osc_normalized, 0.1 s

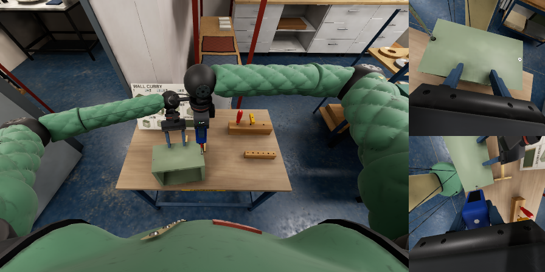R 493 13 393, 0 0 -100, 100 6 0, 42. L 538 135 215, -65 -9 -76, -14 99 0, 60. Base. Head 0 54. Camera 133 1 860, 58 0 -82, 0 -100 0

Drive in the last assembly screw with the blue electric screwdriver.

[0.004, 0.002, -0.004, 0.000, 0.000, 0.000, 0.97, 0.000, 0.000, 0.000, 0.000, 0.000, 0.000, -0.10, 0.000, 0.000, 0.000, 0.000, 0.000]
